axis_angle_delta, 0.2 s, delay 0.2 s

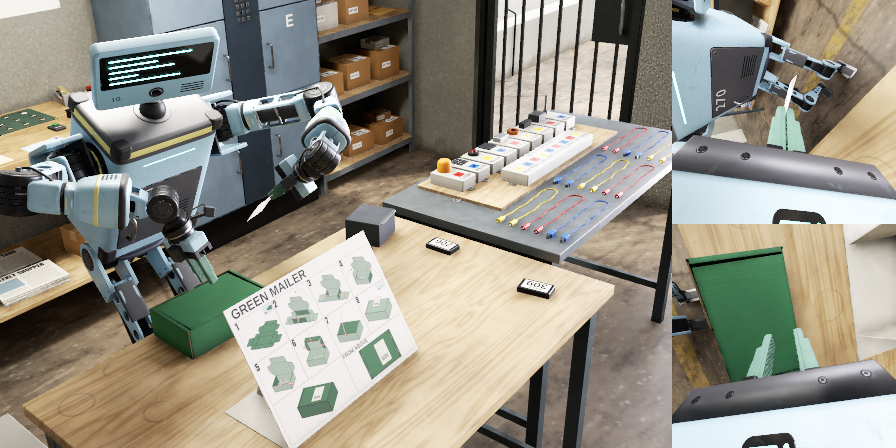R 555 -193 160, 23 26 -94, 97 1 25, 28. L 398 164 205, -75 -21 -62, 60 16 -78, 0. Base. Camera 1856 -1053 1021, -64 63 -44, 72 69 -5

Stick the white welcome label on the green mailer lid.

right position: 0.0 0.0 0.0
left position: 0.0 0.0 0.0; gripper: 0.0
base: -3.7 -6.0 -0.4
